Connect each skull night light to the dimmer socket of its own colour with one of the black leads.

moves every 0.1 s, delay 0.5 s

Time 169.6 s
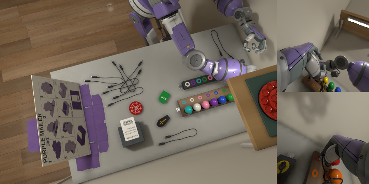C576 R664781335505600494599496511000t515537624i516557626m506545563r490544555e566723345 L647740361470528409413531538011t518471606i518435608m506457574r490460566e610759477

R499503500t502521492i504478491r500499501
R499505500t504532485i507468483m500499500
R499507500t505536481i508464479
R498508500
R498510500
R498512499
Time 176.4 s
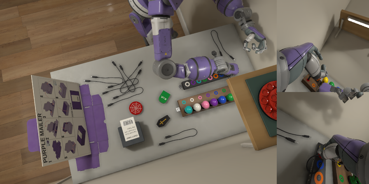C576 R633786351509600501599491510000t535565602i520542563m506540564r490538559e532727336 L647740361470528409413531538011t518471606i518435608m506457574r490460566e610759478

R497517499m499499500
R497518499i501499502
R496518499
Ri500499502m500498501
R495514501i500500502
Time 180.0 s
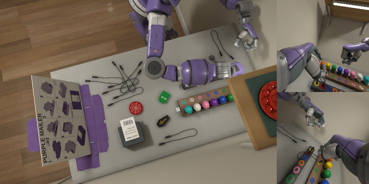C576 R619750338513599500592488536000t535565602i521542564m505540564r490538559e518707328 L638746368465556425426533559011t518471606i518435608m506457574r490460566e618755486

B478477434
B476476429
B475475426
B476475428
B478477433
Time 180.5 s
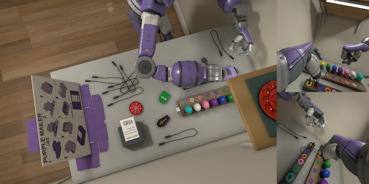C576 R602750329512599499596489527000t535565602i521542564m505540564r490538559e495707330 L623747357457555429432533566011t518471606i518435608m506457574r490460566e613755475

B481480441
B484483452
B488487464
B493492478
hold
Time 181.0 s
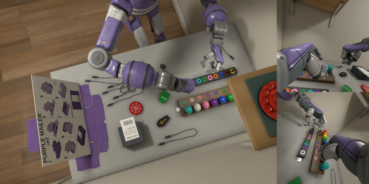C576 R549750315512599496599488501000t535565602i521542564m505540564r490538559e447707344 L577746337440556442452533581011t518471606i518435608m506457574r490460566e599756452

R502500500500500501500
hold
R500500500
hold
hold
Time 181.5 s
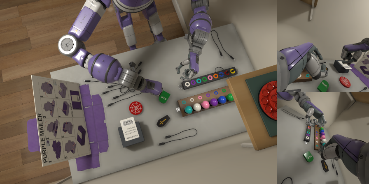C576 R521750314511599494598488487000t535565602i521542564m505540564r490538559e428707353 L551746331433556451464533587011t518471606i518435608m506457574r490460566e591756444

hold
L503501502500502498500
R501499500 L506502504499506496500
R502498499 L511503508499511492500
R503497499 L516504512498516489500
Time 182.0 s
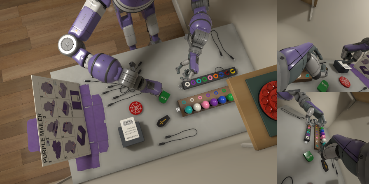C576 R522750313511599494599489487000t535565602i521542564m505540564r490538559e428707353 L553746331433556451464533587011t518471606i518435608m506457574r490460566e591756444

R503496498 L522505516498519486500
R503495498501499500500 L527505518498521484500
R503495498 L531506520498522484500
R503496499 L531507521498522485500
R503496499 L532508522497522485500
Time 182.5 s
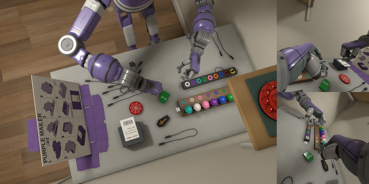C576 R522750313511599494599489487000t535565602i521542564m505540564r490538559e429707353 L556748334433561458477537590011t518471606i518435608m506457574r490460566e604747445

R503496498 L533508522497521485500
R503496498 L534510521497520486500
R503496498501500501500 L535512521498520486500
R503496499 L535513522498519486500
R504496499 L535515522498519486500
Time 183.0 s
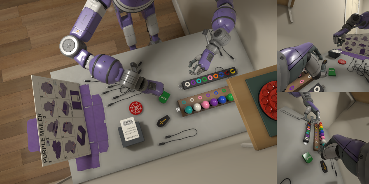C576 R524747313511599495599489488000t535565602i521542564m505540564r490538559e431707351 L571752345440578480523541588011t518471606i518435608m506457574r490460566e619733448

R503496499500499500500 L536516521498518487500
R503496498 L537518521498518487500
R503496498 L537520520498518486500
R503496498501500500500 L538521520498518486500
R503496499 L537522520498517487500
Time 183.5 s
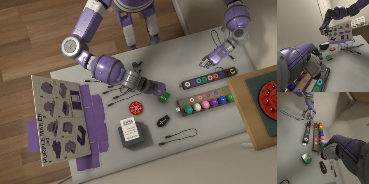C576 R526745312510599496599490488000t535565602i521542564m505540564r490538559e433707350 L590758357457590494561534571011t518471606i518435608m506457574r490460566e622728447

R503496499 L536524519499516487500
R503496499 L537527518499516487500
R503496498 L535529517498516488500
R503496498501499500500 L531530513498512491500
R503496499 L525529510499508494500
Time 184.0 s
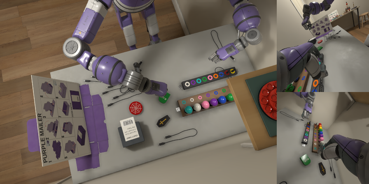C576 R527743311510599497599490489000t535565602i521542564m505540564r490538559e435707349 L611769368479598500587519545011t518471606i518435608m506457574r490460566e624724445

R503497499 L516524506500504496500
R502498499 L507516502
L502508501
hold
L500500500
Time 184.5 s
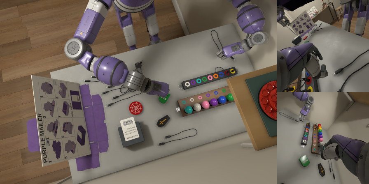C576 R529741310510599498599490490000t535565602i521542564m505540564r490538559e437706348 L630784377497600500598502521011t518471606i518435608m506457574r490460566e623724441

hold
hold
hold
hold
hold
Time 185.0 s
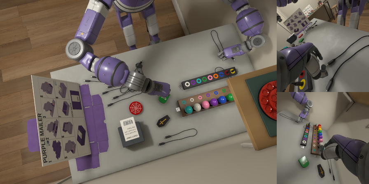C576 R530740310510599498599490490000t535565602i521542564m505540564r490538559e438706347 L633790378500600500598500518011t518471606i518435608m506457574r490460566e622725439

hold
R500499500
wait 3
L500502501
L500505503e502498502
L499508506
L498510509
L498513509
L498514506
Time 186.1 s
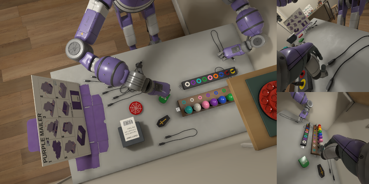C576 R530740310510599498599490490000t535565602i521542564m505540564r490538559e438706347 L633789378500600500598500518011t518471606i518435608m506457574r490460566e622725439

L499511502
L500507500
L500504500
hold
hold
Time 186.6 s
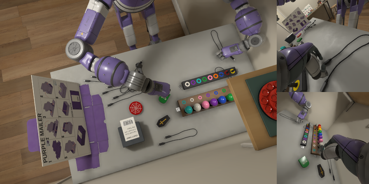C576 R530740310510599498599490490000t535565602i521542564m505540564r490538559e438706347 L632795381500600500598500518011t518471606i518435608m506457574r490460566e622726442

hold
Lt500495500i501505500
L500501501
hold
Li500504501
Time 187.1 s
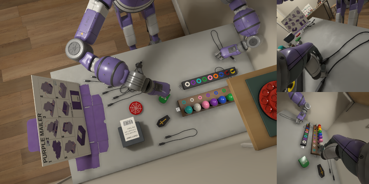C576 R529740310510599498599490490000t535565602i521542564m505540564r490538559e438706347 L632797381500600500598500518010t518471606i518435607m506457574r490460566e622727441

Lt500499500i500504501
Lt500498500i500504501
Lt499500500i499500500
Lt500498498i500503498m500500499
L501501500t501495496i501506496m500500497r500500497
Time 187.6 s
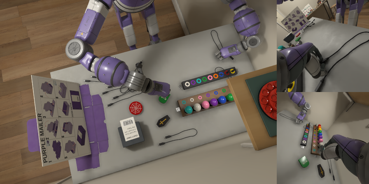C576 R530740310510599498599490490000t535565602i521542564m505540564r490538559e438706347 L632797382500600500598500518003t518466606i519440607m506457574r490460566e622727441

Lt501492496i501508496
Lt501495498i501505498m500500497r500500497
Li501504499m500500497r500500497
Lt500497500i500503500m500500497
Lr500499498
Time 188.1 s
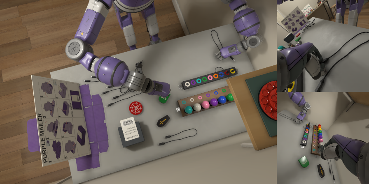C576 R530740310510599498599490490000t535565602i521542564m505540564r490538559e438706347 L632797382500600500598500518001t517466605i519443607m506457573r490460565e622727441

Lt500497499i500503499
L500498500
L500494500
L498487500
R501500501500500501500 L494478498t501496498i501504498r500500501
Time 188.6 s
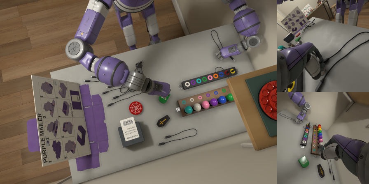C576 R530740310510599498599490490000t535565602i521542564m505540564r490538559e438706347 L632797382500600500598500518000t517466606i519444608m506457568r490460561e622727441

R501500501499500501500 L486473494t501495498i501505498r500499500
L476473490500499500500t501494498i501506497m500499499r500500499
R500501500499501500500 L468477488501498501500m500499498
L464481486501497501500t500493497i501507496r500500498
L462484485t501492497i502508496m500500498
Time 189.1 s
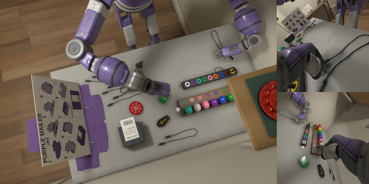C576 R530740310509600498599491490000t535565602i521542564m505540564r490538559e438706347 L631792381500600500598500518000t518465606i519444608m506457568r490459560e623725444

R501500500 L462487485501498501500t501492496m500500498r500499498
L461488484501498501500t501491496i502509495e497502492
R500501500499501501500 L462489485501498501500e497501491
R500501500 L462490485500498501500t501491495i501510494m500499498r500499499
L460490485500498501500
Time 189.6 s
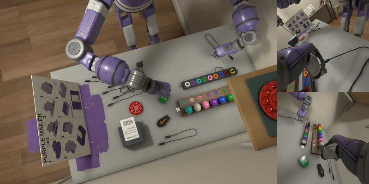C576 R530740310509600496599491489000t535565602i521542564m505540564r490538559e438706347 L614780375500600501598500522000t518465606i519444608m506456566r490458558e624725447

R501500501 L461491485501498501500
L460490484501498501500
L462491484
R500500500499500500500 L460490484500498501500
R500501500 L461490485501498500500
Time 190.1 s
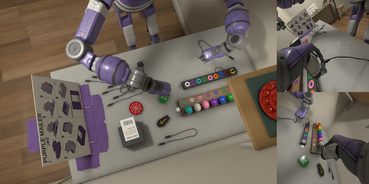C576 R530740310508600495599492488000t535565602i521542564m505540564r490538559e438706347 L594774367499600502597500525000t518464606i521445608m506455563r490457557e622727441

L460490485501498500500
R501501500500501501500 L461490485501498501500
L462489485501498501500
L465489486500498501500e487497477
R500500501499500500500 L469490487500498500500
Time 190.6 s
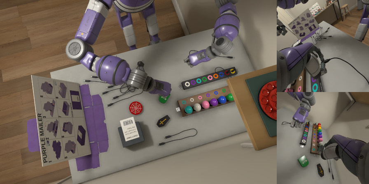C576 R530741310508600495599492488000t535565602i521542564m505540564r490538559e438706347 L572769359498600504596500529000t518464606i521445608m506455563r490457556e616729431

L477492491500498500500
L485494494
L493497497
L497499499
hold
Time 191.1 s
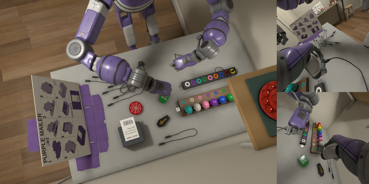C576 R531741310507600494599492487000t535565602i521542564m505540564r490538559e438706347 L553763351498600505595500532000t518464606i521445608m506455563r490457556e608729419

hold
hold
hold
Lt502491496r500500499
hold
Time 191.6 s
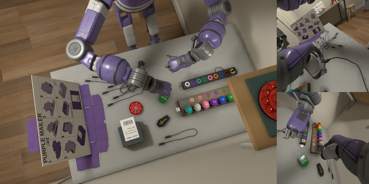C576 R531741310507600494599492488000t535565602i521542564m505540564r490538559e438706347 L548762350497600505594501533000t518464606i521445608m506455563r490457556e606729416

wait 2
Rt500499501i500498503
Rt499486512i500495525m500501501r500500501
Rt497460523i499512552m501502505r500500503
Rt487438521i498551558m501502507r500501505
Rt486442509i497566537m501501506r500502506
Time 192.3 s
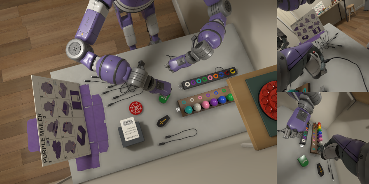C576 R531741310507600494599492487000t535565602i521542564m505540564r490538559e438706347 L549762350497600505594501533000t519465607i521445608m506455563r490457556e606729416

Rt486460498i495552507m500502505
Rt490480496i496523496m500502504r500501503
Lt502490495
hold
Ri500501500
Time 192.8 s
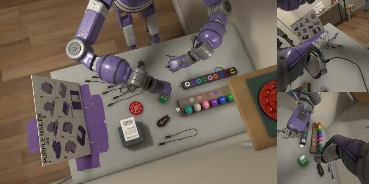C576 R531741310507600494599492488039t525508627i519582628m506542571r490539563e438706347 L549762350497600505594501533000t519465607i521445608m506455563r490457556e606729416

hold
R502501502t500509501i500495501 L502500500501499502500
R505501506498499499500t500515501i500490501 L504500500502497504500
R511502515495498496500t500515501i500488501 L509501500504493509500
R517503526493498494500t500512500i500491500 L513501501506490516500
R523503537491497492500t500512500i500490500 L519502501507486521500
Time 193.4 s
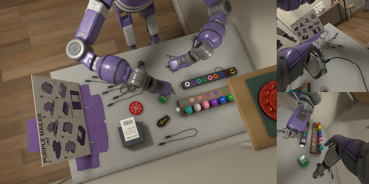C576 R531741310507600494599492488071t515488623i515605624m506544575r490540566e438706347 L549762350497600505594501533000t519465607i521445608m506455563r490457556e606729416

R528502545490496491500t500514500i500489500 L522503502509484524500
R531502550489495491500t500513500i500490500 L524504502509483526500
R532502551489495491500t500510500i500490500 L524504503509482527500
R531502550489496491500t500508500i500488500 L524505503510482526500
R530503547489496491500t500508500i500488500e522529504 L523505503510483526500
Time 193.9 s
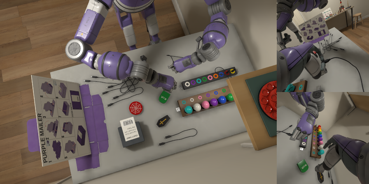C576 R538742320515598484598484492044t515508624i515589626m506544575r490540566e437709349 L553762350474596512586517547000t519465607i521445608m506455563r490457556e608733422

R530505543489496491500t500501499i500496499m500500499 L523506504510482527500
R527507536490496491500t500508498i501491498m500500498r500500498 L522506504510482527500
R524510528491496492500t500502500i500496500m499500500r499500500 L521506504509483526500
R520513515493498494500t500503500i500495500m499500500 L518504504508485523500t503490495
R515514505496499497500t501508498i501491498m500500498r500501498 L513504503507488518500
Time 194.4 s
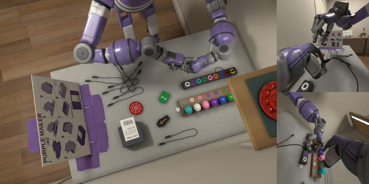C576 R556743346532589467594467505019t515524625i515571626m506544575r490540566e444722350 L564763351429569511551540576000t519465607i521445608m506455563r490457556e607742436

R510512499t500499500i500499500m501500501r501500500 L508503502504492512500
R505509496i499503501 L504501501502496506500
Rt499495502m500500502r500500502 L501501500501498502500
hold
hold
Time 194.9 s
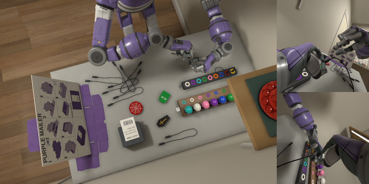C576 R568748358544579457590458515009t515530624i516563625m506543573r490540565e454736356 L573764353405532495508540591000t519465607i521445608m506455563r490457556e602749446

L500499500
hold
hold
hold
hold
hold
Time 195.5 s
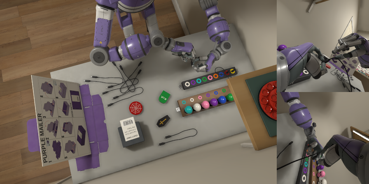C576 R569750357544579457590458515013t515527625i515566626m506543574r490540566e455736357 L574764353404527491502538592000t519465607i521445608m506455563r490457556e601750447

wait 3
R502502500500502500500
R503504499500504500500
R506507497500508500500
R508510496500510501500
R509514497500511501500
R510515499500511501500
R508513502500507501500
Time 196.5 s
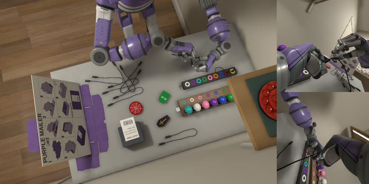C576 R570751357543579456590458512013t515527625i515566626m506543574r490540566e456738358 L574764353404527491502538592000t520465607i521445608m506455563r490457556e601750447

R505509503
hold
hold
R500500500
hold
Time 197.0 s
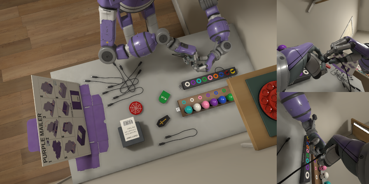C576 R574758356533580450591460496013t515527625i515566626m506543574r490540566e464747365 L574764353404527491502538592000t520465607i521445608m506455563r490457556e601750447

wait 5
Rt500504500i500497500
Rt500507500i500494500
Ri501493500
Rt500506500i501493500
Rt500506500i501493500
Rt500506500
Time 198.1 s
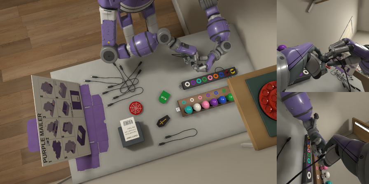C576 R574759356533580449592460496012t515528625i515566626m506543574r490540566e465747365 L574764353404527491502538592000t520465607i521445608m506455563r490457556e601750447

Rt500503499i500496499
Rt501511497i502488496m500500499r500500498 L500500500
Rt501518494i503480493m500500497r500500497
Rt502521493i504477492
Rm500500497r500500497
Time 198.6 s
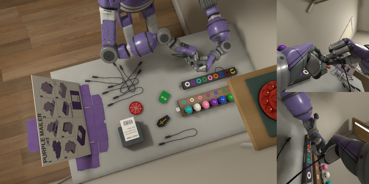C576 R574759356533580449591460496000t515536625i516558627m506543574r490540566e465747365 L574764353404527491502538592000t520465607i521445608m506455563r490457556e601750447

Rm500500497r500500497
Rt502521492i504478491m500500497
Rm500500497r500500497
hold
Rm500500497r500501497
hold
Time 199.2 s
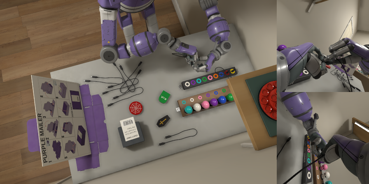C576 R574759356533580449591460496000t515537625i516556627m506543571r490541563e465747365 L574764353404527491502538592000t520465607i521445608m506455563r490457556e601750447

Rm500500497r500501498
hold
Rm500501498r500501498
hold
hold
hold
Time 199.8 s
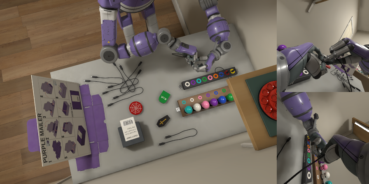C576 R574759356533580449591460496000t514537625i516556627m506544565r490542557e465747365 L574764353404527491502538592000t520465607i521445608m506455563r490457556e601750447

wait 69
Lt501493496i499507495
Lt500498499i499502499
Lt500501500i500499500
Lt500501500
Lt500502500i501498500
Lt501503500i501497500
Lt500506500i500492500m500501502r500501502
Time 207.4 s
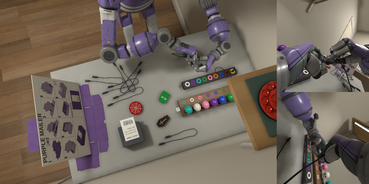C576 R574759356533580449591460496000t514537625i516556627m506545564r490543556e465747365 L574764353404527491502538592000t520465607i520445608m506455563r490457556e601750447

Lt499505500i498492500m500502506r500501505
Lt498503500m500502507r500501505
Lm500501507r500501505
Li498500499m500500505r500501505
Lm500500504r500501505
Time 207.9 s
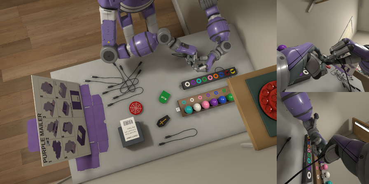C576 R574759356533580449592460496000t514537625i516556627m506545564r490543556e465747365 L574764353404527491502538592004t520468607i521442608m506455563r490457556e601750447

Lr500501503
Lr500501502
L501500500
L507502499
L513505499500500499500
